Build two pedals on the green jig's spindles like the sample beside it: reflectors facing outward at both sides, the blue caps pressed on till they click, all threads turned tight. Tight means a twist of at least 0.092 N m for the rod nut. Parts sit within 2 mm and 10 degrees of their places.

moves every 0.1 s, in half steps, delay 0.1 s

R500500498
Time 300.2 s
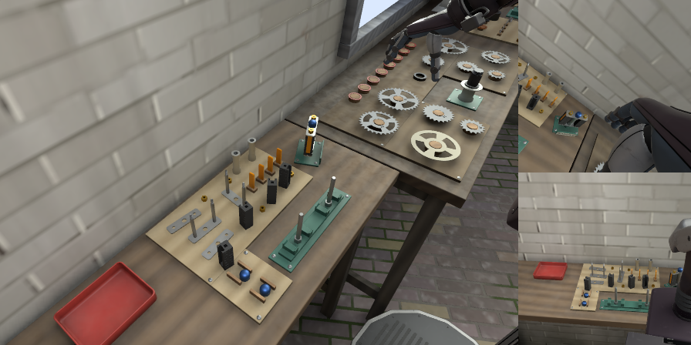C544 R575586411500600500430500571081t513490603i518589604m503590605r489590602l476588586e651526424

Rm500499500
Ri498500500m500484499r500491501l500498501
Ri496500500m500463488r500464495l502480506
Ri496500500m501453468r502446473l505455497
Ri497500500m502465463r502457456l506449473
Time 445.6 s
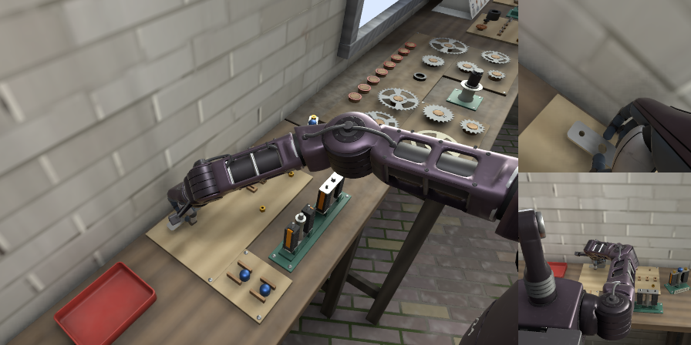C544 R459660380500600500431500573011t515522591i515554592m505537554r491534549l482533544e540593364

R613446475497494503500r500501499l500501499
R627458472497492503500e605452570
R628462469495492503500e608460559
R628462469494492501500e612466550
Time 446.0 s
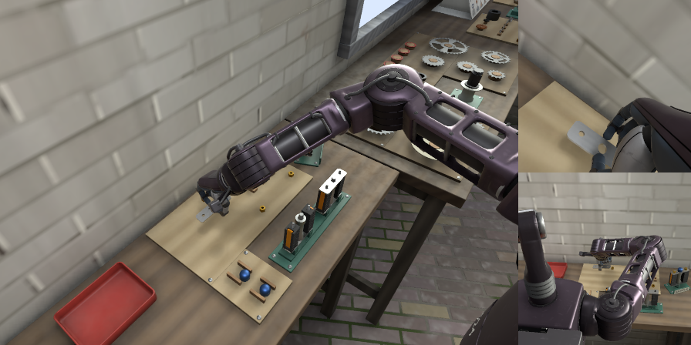C544 R483648374496600498428499569011t515522591i515554592m505538553r491535548l482535543e564579383

R628464469494492501500e616472540
R626464470494492501500
R626464470494492501500
R609478474496492501500
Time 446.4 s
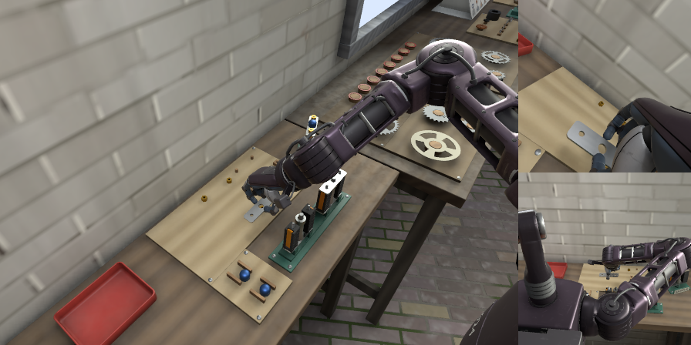C544 R505641369494600495425499566011t515522591i515554592m505538553r492535548l482535543e581576388

R579506480496494501500
R544522487
R519516493
R503504497
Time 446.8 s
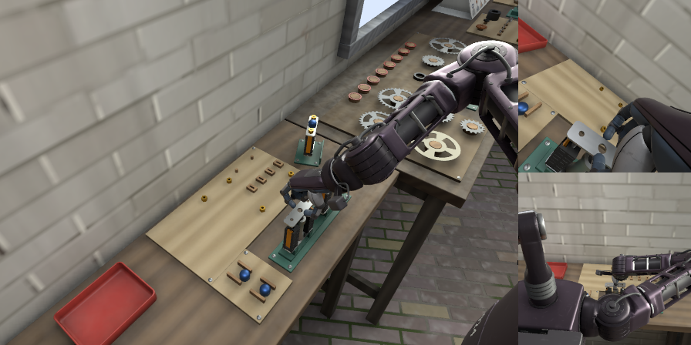C544 R522641365493599492422499563011t515522591i515554592m505538553r492535548l482535543e598578390

R500500498
hold
hold
R500502500496502499500
R498504500491504498500
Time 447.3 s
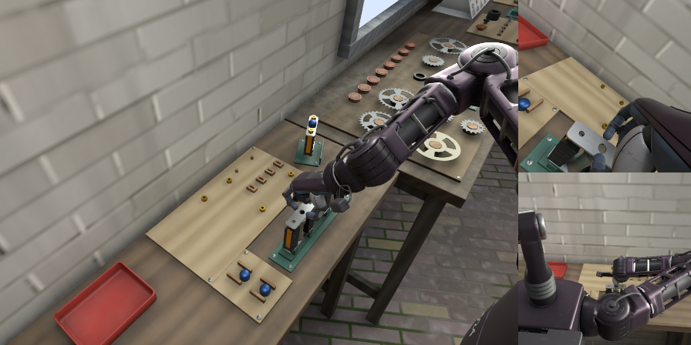C544 R522641365494599492422500563011t515522591i515554592m505538553r492535548l482535543e598578390

R498508500491504498500
R500510500e500498500
R500512498
R500512498
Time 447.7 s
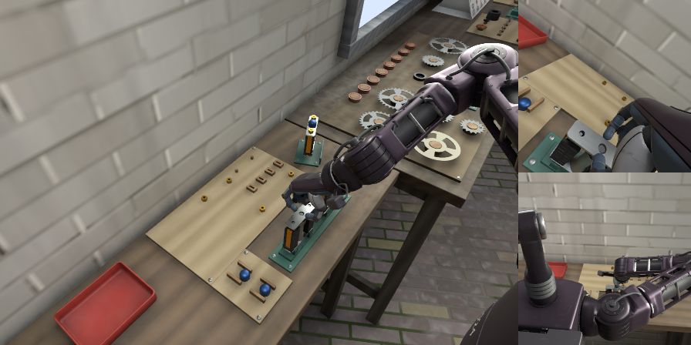C544 R522643366494599487423504564011t515522591i515554592m505538553r492535548l482535543e598579390

R500512498
R500510498
R500510498
hold
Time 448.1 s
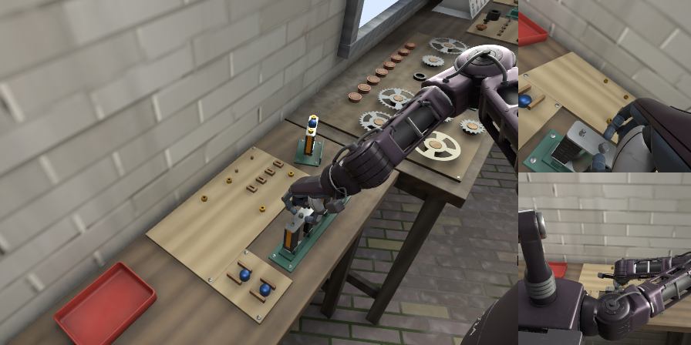C544 R522646366494599487423504564011t515522591i515554592m505538553r492535548l482535543e598579390

R500498498
hold
hold
hold
hold
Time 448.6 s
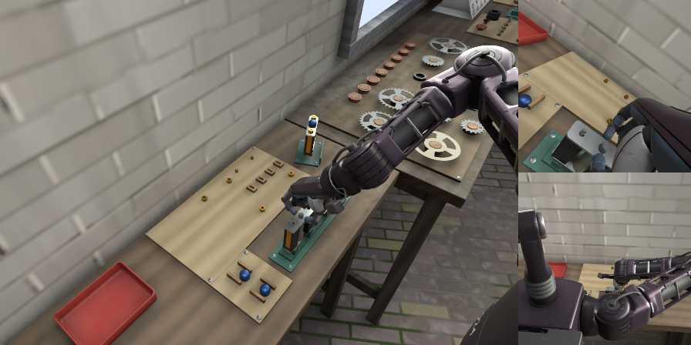C544 R522646366494599487423504564011t514522591i515554591m505538553r492535548l482535543e597580390

hold
R500500498t500504498i500496498
Rt500502499i500498499
Rt500499500i500501500
Rt500497500i500503500
Rt500494501i500505500
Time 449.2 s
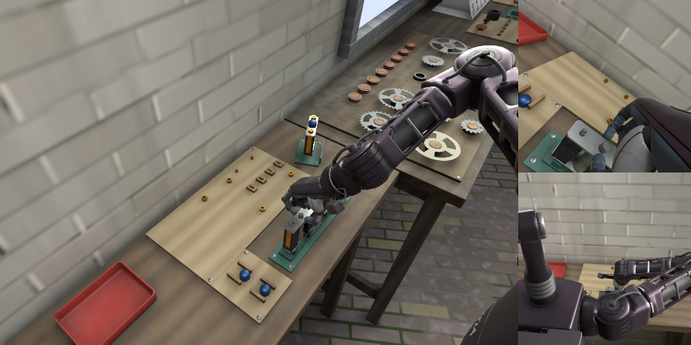C544 R522646366494599487423504564011t514522591i515554591m505538553r492535548l482535543e597580390

Rt499496500i499506500m500499503r500499502l500500501
Rm500500505r500498503l501498503
Rm500500505r500499505l500498504
Rt500498499i500503500m500500505l500499502
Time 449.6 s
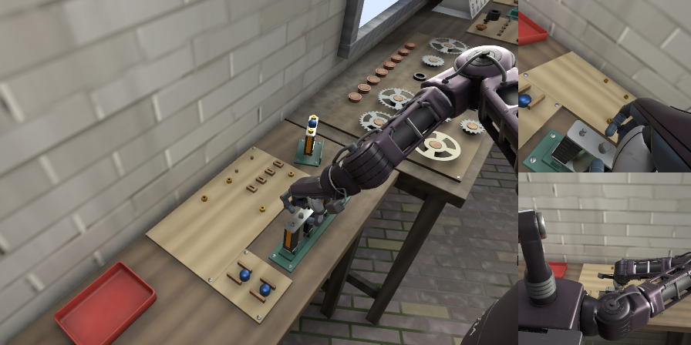C544 R522646366494599487423504564019t514517591i514560591m505537556r492534549l482534544e597580390

R501488496t499489503i499514506m500499504r500499503l500500501
R501474496t500485510i499520513r500500502l501500501
R500474498t499480512i499524510m500500502r500500502
Rt502481508l500500501
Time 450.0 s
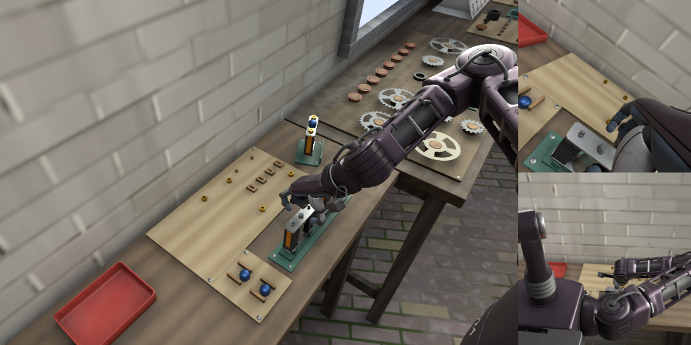C544 R522643365494599488423504564039t513505598i512579602m505536561r492533554l482533547e598578390

Rt500488503r500500501l500500501
Rl500500501
Rt499499500l500500501
Rl500500502
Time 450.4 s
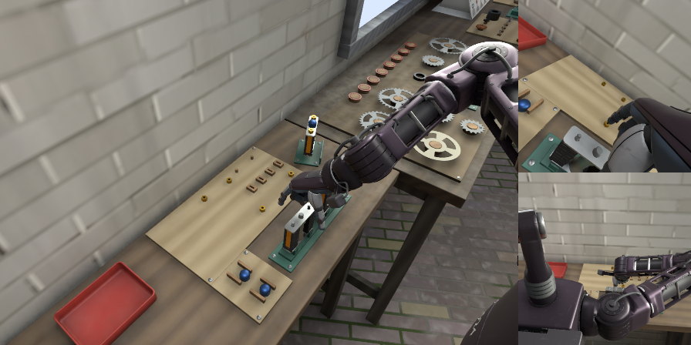C544 R522642366494599488423504564061t513490603i512589603m505537562r492533555l482533549e598578390

hold
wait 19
R495488503502504500500t499509501i500484502
R488478511504510499500t499511501i500481502
R482474517504516499500t500514500i500484501
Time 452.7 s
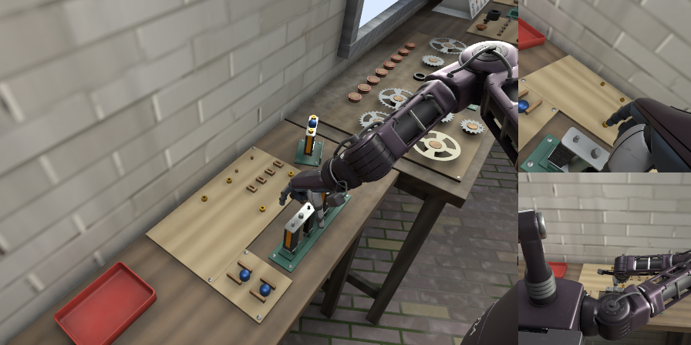C544 R521641366494599488424503565051t513495604i512580605m505537562r492533555l482533550e598578390

R477478522504520499500t500511500i500488500
R471488530505524497500t500512500i500488500
R464496538507530496500t500514500i500489500e453486495
R459504542507534494500t500512500i500495500e442482492
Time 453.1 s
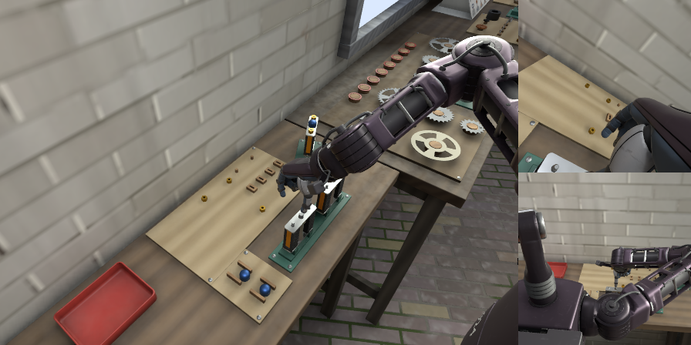C544 R516638373495600493437502578024t512512605i512561605m505537562r492533555l482533550e591575389

R459510542507536494500t500499500i500498500e432478486
R462516539507534494500t500503499i501492499m500500499r500500499l501500499e434480484
R466522538507532496500t500500499i500498500m499500500r500500501l501500500e438486483
R471530532505526497500t501507499i501495499m500500499r500500499l500500499e447502485
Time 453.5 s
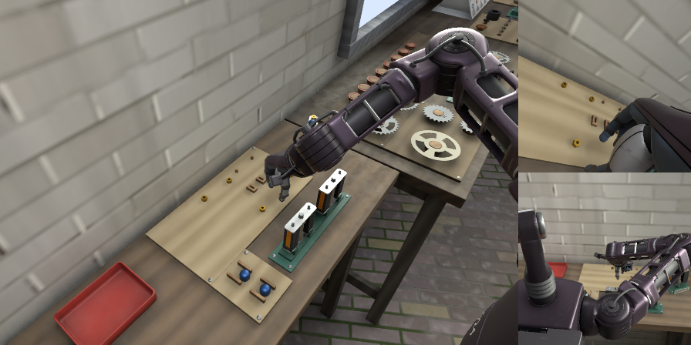C544 R508641382497600498457501590016t513517604i513555605m505537562r492533555l482533550e578571386

R476538527503522497500t500503500i500503500m500500501r500500501l500500501e456516489
R480544520503516497500i500498499m501500500r500501500l500500499
R485548514503512497500t500505500i500495499m500500498r500501498l500500498
R490548509501508498500t500500501i499500500m499500500r500501500l501500500
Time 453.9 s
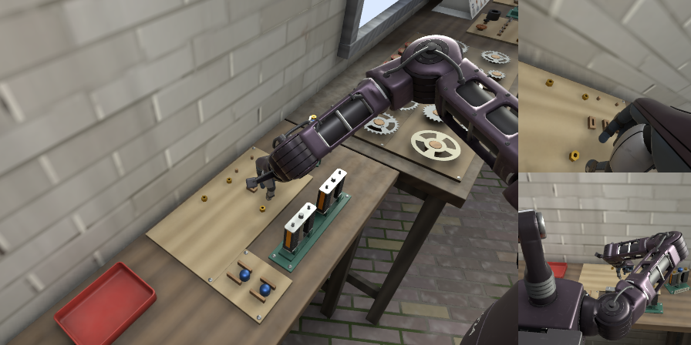C544 R504648386499600499468500595013t513520604i513555604m506537562r492534555l482533550e571573385

R495544503502506500500i500504501m499500501r500500501l500500501
R498542500m500500502
R500538500i500503501
R500524498
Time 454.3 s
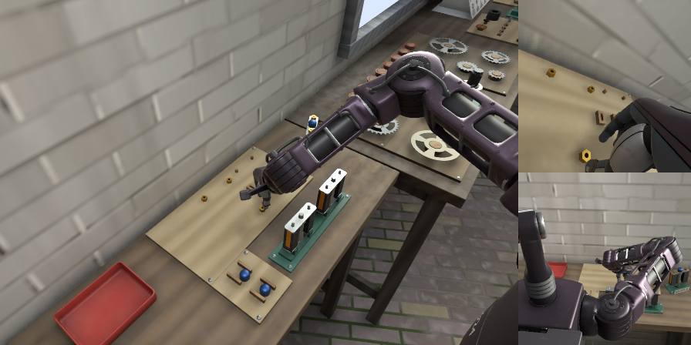C544 R503657388500600500472500596014t513520605i513557605m505537562r492534555l482533550e567580384

hold
hold
R500498498500502500500
hold
R500498498500500500500
